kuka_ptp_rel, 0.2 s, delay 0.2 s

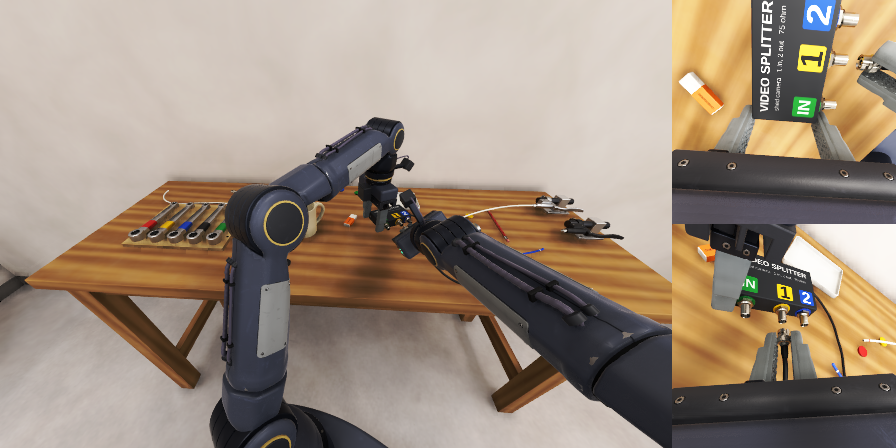R joints -65 28 -30 94 -29 20 -6, 529 101 87, 74 38 -56, 67 -56 50, 13. L joints -17 31 -4 55 -18 98 -28, 531 197 84, 0 0 -100, -62 -78 0, 59. Torso joints 270. Base. Camera 48 43 448, 69 39 -61, 49 -87 0

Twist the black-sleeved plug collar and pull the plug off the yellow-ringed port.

R: PTP_REL {A1 7.80, A2 -0.07, A3 5.73, A4 -0.86, A5 7.23, A6 3.53, A7 -5.64}
R: GRIP(0.2)
L: PTP_REL {A1 0.52, A2 -0.35, A3 -0.05, A4 4.01, A5 0.03, A6 -3.69, A7 0.56}
L: GRIP(49.6)
